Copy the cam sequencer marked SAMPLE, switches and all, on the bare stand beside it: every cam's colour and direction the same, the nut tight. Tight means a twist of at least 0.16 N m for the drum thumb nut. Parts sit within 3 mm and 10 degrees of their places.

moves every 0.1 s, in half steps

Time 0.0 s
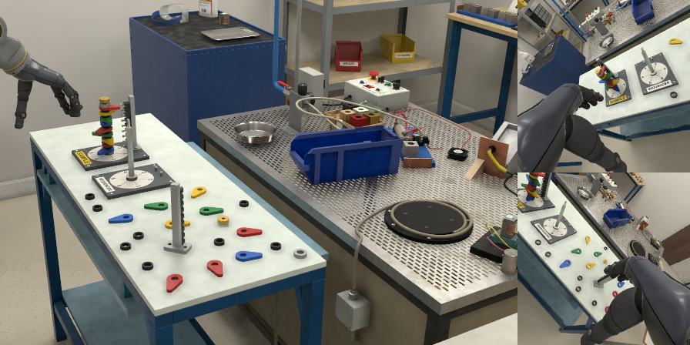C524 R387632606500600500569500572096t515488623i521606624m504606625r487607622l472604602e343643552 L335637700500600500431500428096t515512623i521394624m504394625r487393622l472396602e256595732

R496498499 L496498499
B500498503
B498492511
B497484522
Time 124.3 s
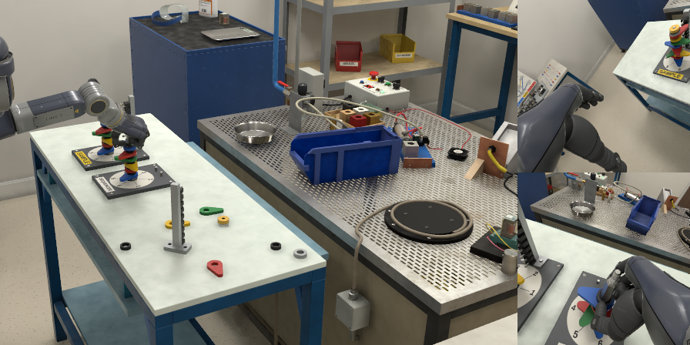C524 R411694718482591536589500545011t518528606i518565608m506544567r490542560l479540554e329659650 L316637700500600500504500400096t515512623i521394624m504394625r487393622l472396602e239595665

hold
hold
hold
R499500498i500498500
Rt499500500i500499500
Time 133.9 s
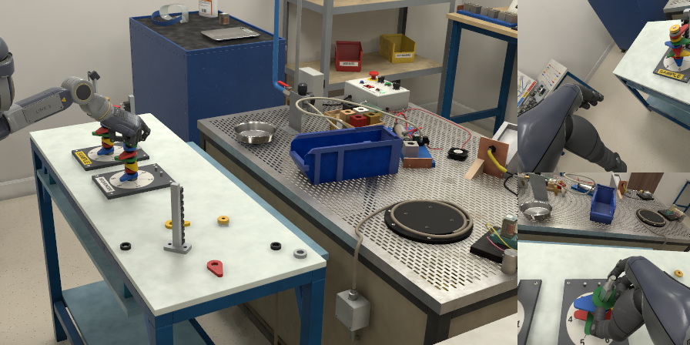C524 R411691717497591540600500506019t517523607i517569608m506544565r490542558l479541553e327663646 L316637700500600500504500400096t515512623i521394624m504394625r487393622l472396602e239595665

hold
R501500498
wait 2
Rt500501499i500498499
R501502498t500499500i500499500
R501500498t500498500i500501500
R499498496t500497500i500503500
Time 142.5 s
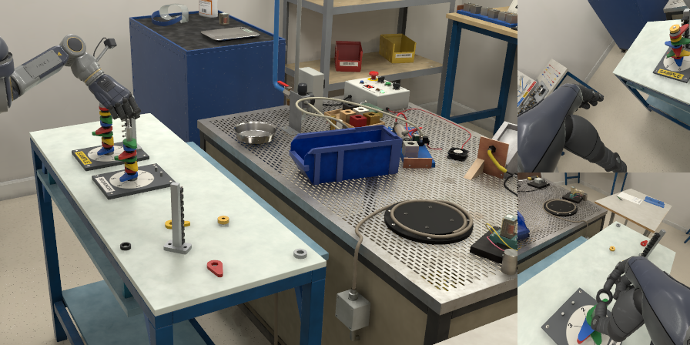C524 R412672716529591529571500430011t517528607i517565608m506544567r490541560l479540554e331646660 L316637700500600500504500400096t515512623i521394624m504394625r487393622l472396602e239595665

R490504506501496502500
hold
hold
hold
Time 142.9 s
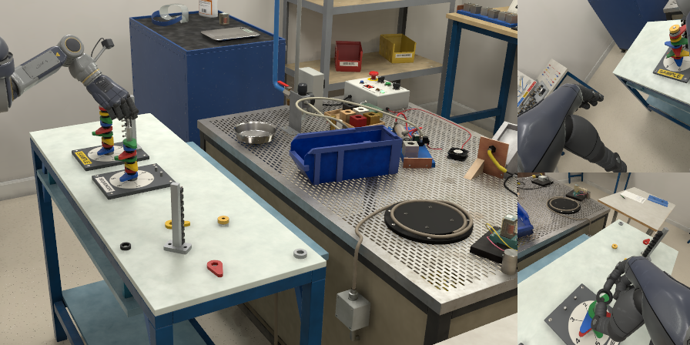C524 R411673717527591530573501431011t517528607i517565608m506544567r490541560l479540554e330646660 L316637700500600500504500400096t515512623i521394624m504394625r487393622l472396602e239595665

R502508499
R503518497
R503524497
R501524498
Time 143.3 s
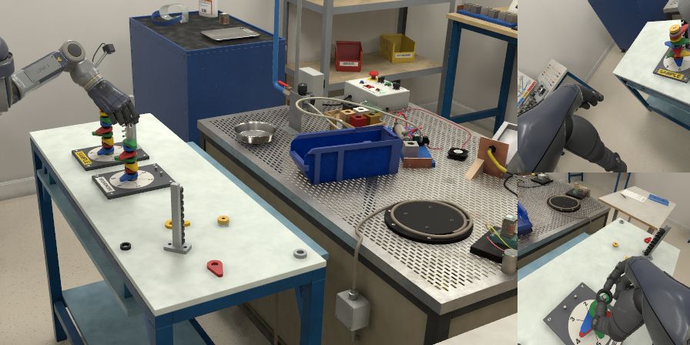C524 R412677717527591530573501431011t517528607i517565608m506544567r490541560l479540554e331648659 L316637700500600500504500400096t515512623i521394624m504394625r487393622l472396602e239595665

R499520498
R499518498
R499520498
R499522498
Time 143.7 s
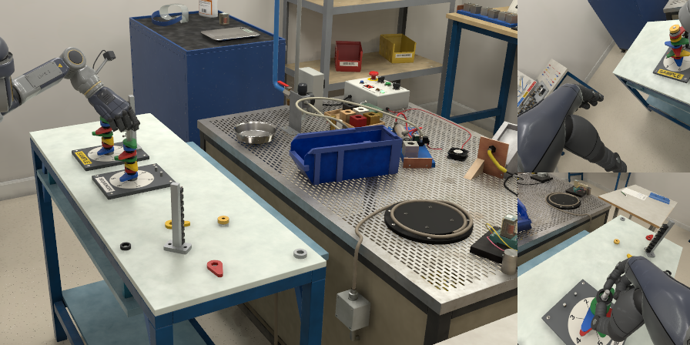C524 R411682717527591530573501431011t517528607i517565608m506544567r490541560l479540554e331650658 L316637700500600500504500400096t515512623i521394624m504394625r487393622l472396602e239595665

R499526498
R501528498e503506497
R501526498e502504499
R499524498e503506497
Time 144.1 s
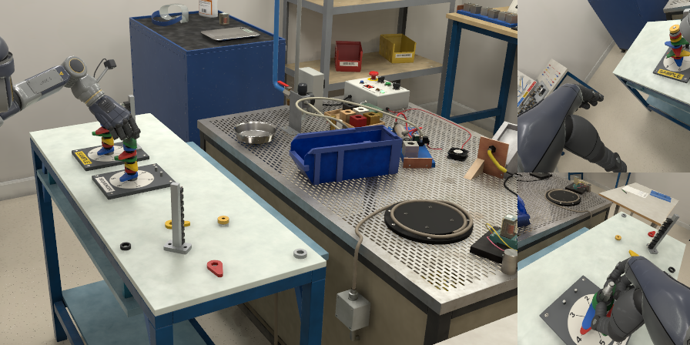C524 R412688717527591530573501431011t517528607i517565608m506544567r490541560l479540554e332652657 L316637700500600500504500400096t515512623i521394624m504394625r487393622l472396602e239595665

R499518498
R499510496
Rt501501499m500499501
hold
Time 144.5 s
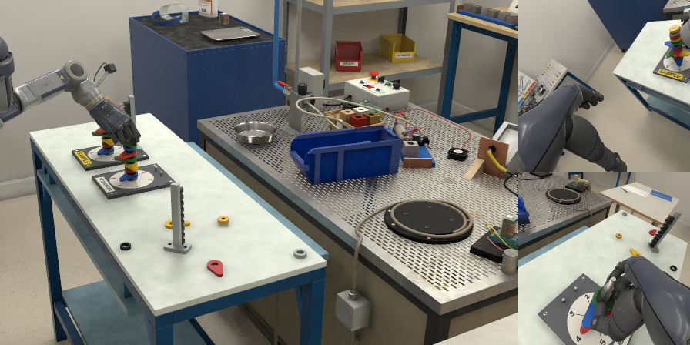C524 R411690717527591530573501431011t518528606i517565608m506544568r490541560l479540554e332653656 L316637700500600500504500400096t515512623i521394624m504394625r487393622l472396602e239595665

hold
R501500498t500501500i500498499
Rt499500500i500500501m500501499
Rt499498500i500502500
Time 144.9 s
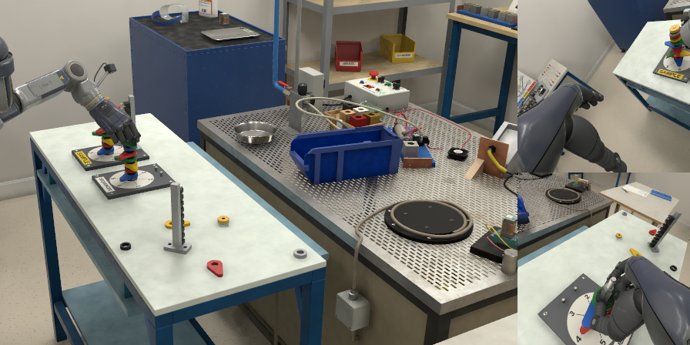C524 R411690717527591530573501431012t518528607i517565608m506544568r490541560l479540554e332653656 L316637700500600500504500400096t515512623i521394624m504394625r487393622l472396602e239595665

R499496498t499499500i500501500
R491492487t500498500i500502500
R483486472t500497500i500503500
R481484449501502498500t499489501i499511499m500499503r500500502l500500502
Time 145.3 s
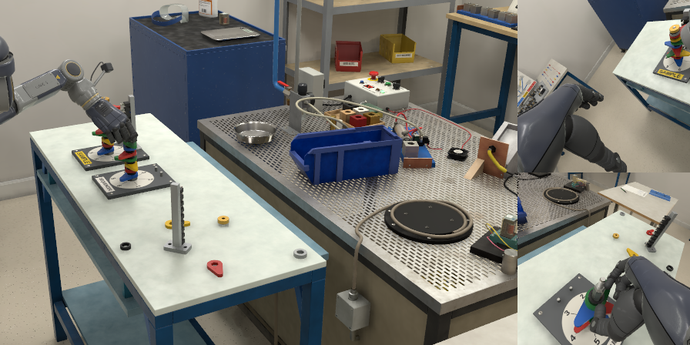C524 R409688713527591530573501431016t518525607i517568608m506544567r490541560l479540554e329654655 L316637700500600500504500400096t515512623i521394624m504394625r487393622l472396602e239595665

R487486428501504498500t498491501m500499505r500499504
R505498412498514499500t498494500m500499505r500499505e477520469
R526510405498524501500m500500504r500499503l500500502
R542520408500528500500t500500499r500500502
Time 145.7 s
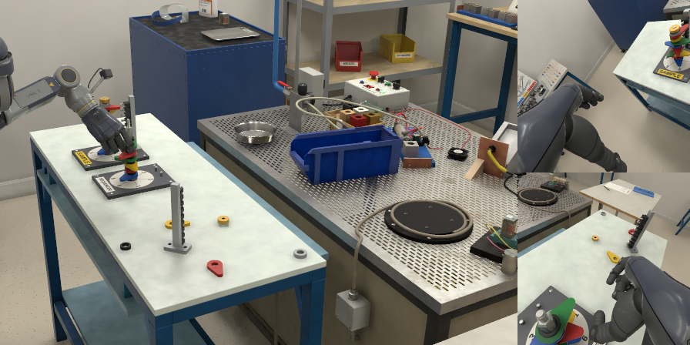C524 R412689694531591526564500423028t516517607i516577607m506543573r491540565l479540557e325659647 L316637699500600500504500400096t515512623i521394624m504394625r487393622l472396602e239595665

R552528415500528500500l500500502
R560534419500526500500
R563536422500524500500r500500501l500499501e528514504
R564538424498524499500
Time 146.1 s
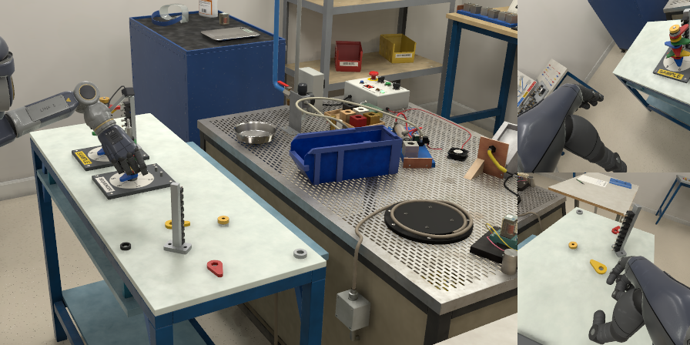C524 R426697677536591520547500412028t516517607i516577607m506544574r491540566l479540559e330664646 L316637700500600500504500400096t515512623i521394624m504394625r487393622l472396602e239595665

R566540427500526500500l500499501
R567544431500526500500
R564546435500526500500
R557546443500528500500
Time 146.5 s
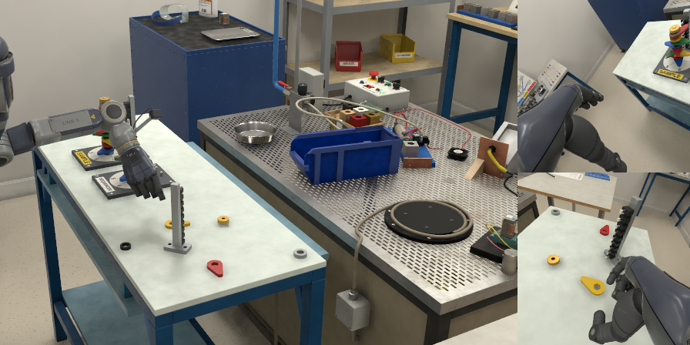C524 R440707662539592512529500404028t516517607i516577607m506544574r491540566l478539559e340667648 L316637700500600500504500400096t515512623i521394624m504394625r487393622l472396602e239595665

R546544453500526500500
R532538467500522500500e538498514
R518530480501516498500e524496511
R507516491
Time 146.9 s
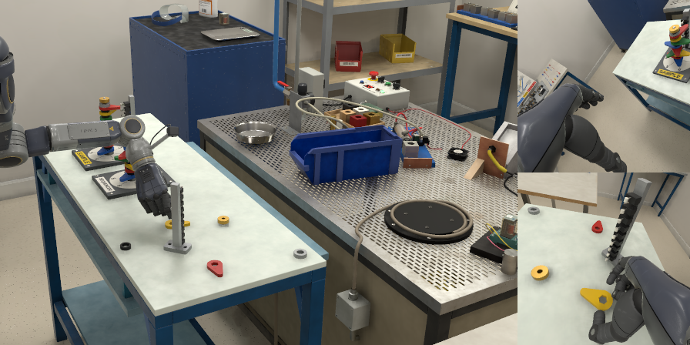C524 R447715656540591506514500401028t516517607i516577607m506544574r491540566l478539559e348667651 L316637700500600500504500400096t515512623i521394624m504394625r487393622l472396602e239595665

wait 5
R498498499
hold
hold
hold
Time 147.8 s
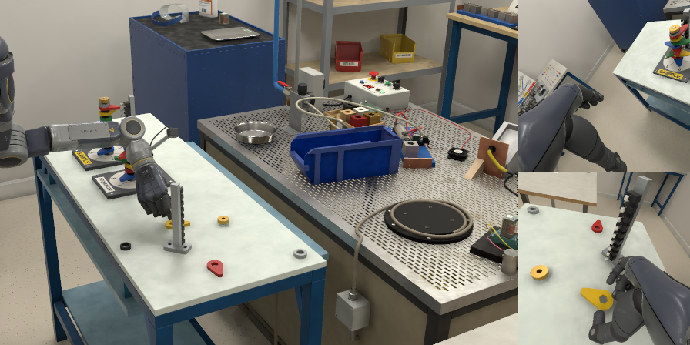C524 R447715656540591506515500401028t516517607i516577607m506544574r491540566l478539559e349667651 L316637700500600500504500400096t515512623i521394624m504394625r487393622l472396602e239595665

R498514491
R498530483
R498532485
R498524491
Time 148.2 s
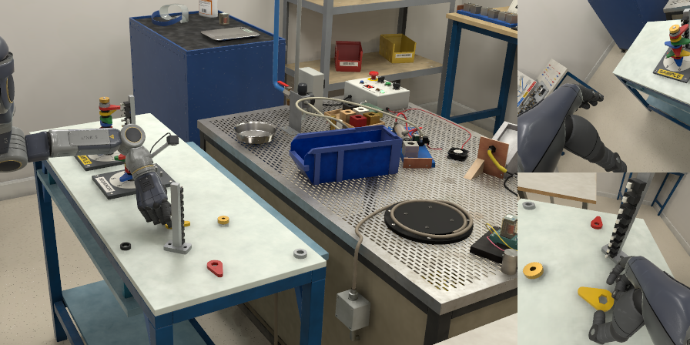C524 R447720654540591506515500401028t516517607i516577607m506544574r491540566l478539559e349669649 L316637700500600500504500400096t515512623i521394624m504394625r487393622l472396602e239595665

R497516497
R499508498t500504500i500496500
R499504498t500505500i500495500
Rt501505500
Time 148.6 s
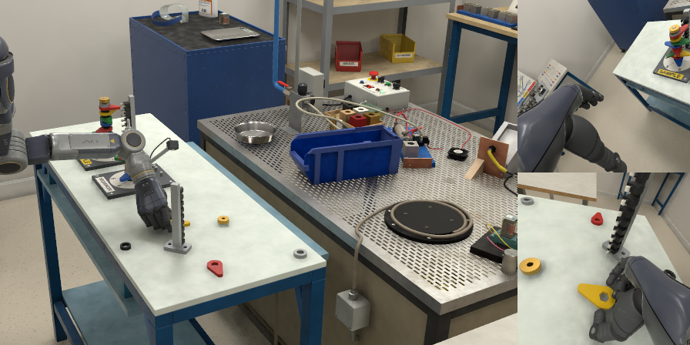C524 R447723654540591506515500401024t516520607i516574607m506544574r491540566l478539559e349670648 L316637700500600500504500400096t515512623i521394624m504394625r487393622l472396602e239595665

R499500498i501495500
Ri500495500
Rt500501500
Rt499499500i500499500
